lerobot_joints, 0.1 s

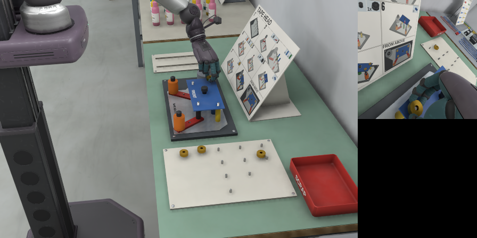R joints -62 88 -52 78 30 42 91, 561 159 91, 1 1 -100, 37 -93 0, 17, tips 13 33 123, 26 63 124, 5 67 125, -10 43 56, -22 42 51. Torso joints 907. Base. Camera 330 -1174 845, 7 82 -57, 99 -11 -3
{"j1.pos": -62.0, "j2.pos": 88.1, "j3.pos": -51.9, "j4.pos": 77.8, "j5.pos": 30.1, "j6.pos": 41.9, "j7.pos": 91.1, "grip.pos": 18, "thumb_x.pos": 12.7, "thumb_y.pos": 33.2, "thumb_z.pos": 122.5, "index_x.pos": 25.6, "index_y.pos": 63.2, "index_z.pos": 124.4, "middle_x.pos": 5.4, "middle_y.pos": 67.0, "middle_z.pos": 124.9, "ring_x.pos": -10.0, "ring_y.pos": 43.1, "ring_z.pos": 55.6, "little_x.pos": -21.9, "little_y.pos": 41.6, "little_z.pos": 50.6, "t1.pos": 906.8, "forward.pos": 0.0, "left.pos": 0.0, "turn_left.pos": 0.0}

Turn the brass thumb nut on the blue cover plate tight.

{"j1.pos": -59.1, "j2.pos": 90.2, "j3.pos": -53.9, "j4.pos": 70.5, "j5.pos": 31.7, "j6.pos": 55.9, "j7.pos": 102.5, "grip.pos": 0, "thumb_x.pos": 26.1, "thumb_y.pos": 59.2, "thumb_z.pos": 111.5, "index_x.pos": 20.5, "index_y.pos": 49.0, "index_z.pos": 119.3, "middle_x.pos": 5.2, "middle_y.pos": 49.6, "middle_z.pos": 117.2, "ring_x.pos": -10.2, "ring_y.pos": 43.4, "ring_z.pos": 55.4, "little_x.pos": -21.4, "little_y.pos": 41.4, "little_z.pos": 51.0, "t1.pos": 907.0, "forward.pos": 0.1, "left.pos": 0.1, "turn_left.pos": 0.0}
